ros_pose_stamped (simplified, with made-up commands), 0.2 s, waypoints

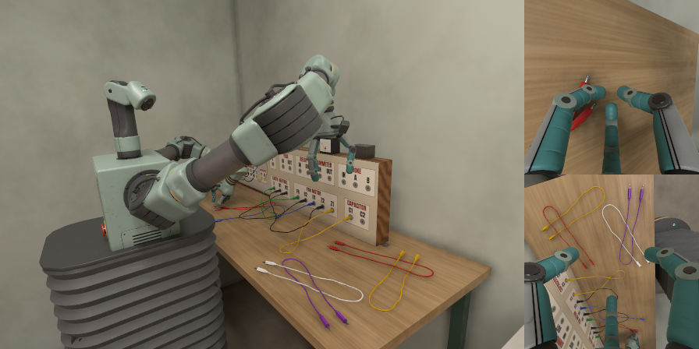R 448 -336 1150, 5 -5 -100, -74 67 -7, 95, tips 0 -56 147, 48 28 146, -48 28 146. L 442 458 852, -35 53 -78, -42 65 63, 19, tips 0 18 147, 15 -9 147, -15 -9 147. Base. Camera -70 -883 1330, 49 84 -24, 85 -52 -6
right_pose: {position: {x: 0.4478, y: -0.3360, z: 1.1504}, orientation: {x: -0.407, y: 0.913, z: -0.031, w: 0.012}}
right_gripper: {position: 0.0955}
right_thumb: {thumb_x: 0.0000, thumb_y: -0.0559, thumb_z: 0.1465}
right_index: {index_x: 0.0485, index_y: 0.0280, index_z: 0.1465}
right_middle: {middle_x: -0.0478, middle_y: 0.0278, middle_z: 0.1462}
left_pose: {position: {x: 0.4418, y: 0.4578, z: 0.8518}, orientation: {x: 0.268, y: -0.904, z: -0.320, w: 0.097}}
left_gripper: {position: 0.0189}
left_thumb: {thumb_x: 0.0000, thumb_y: 0.0175, thumb_z: 0.1471}
left_index: {index_x: 0.0153, index_y: -0.0090, index_z: 0.1471}
left_middle: {middle_x: -0.0147, middle_y: -0.0086, middle_z: 0.1471}
base: {forward: 0.0000, left: 0.0000, turn_left: 0.000}

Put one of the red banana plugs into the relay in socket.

right_pose: {position: {x: 0.4477, y: -0.3359, z: 1.1504}, orientation: {x: -0.407, y: 0.913, z: -0.030, w: 0.012}}
right_gripper: {position: 0.0957}
right_thumb: {thumb_x: 0.0000, thumb_y: -0.0565, thumb_z: 0.1463}
right_index: {index_x: 0.0486, index_y: 0.0279, index_z: 0.1464}
right_middle: {middle_x: -0.0483, middle_y: 0.0284, middle_z: 0.1463}
left_pose: {position: {x: 0.4495, y: 0.4466, z: 0.8396}, orientation: {x: 0.269, y: -0.904, z: -0.320, w: 0.097}}
left_gripper: {position: 0.0186}
left_thumb: {thumb_x: 0.0000, thumb_y: 0.0173, thumb_z: 0.1471}
left_index: {index_x: 0.0153, index_y: -0.0090, index_z: 0.1470}
left_middle: {middle_x: -0.0153, middle_y: -0.0088, middle_z: 0.1472}
base: {forward: 0.0001, left: 0.0000, turn_left: 0.000}
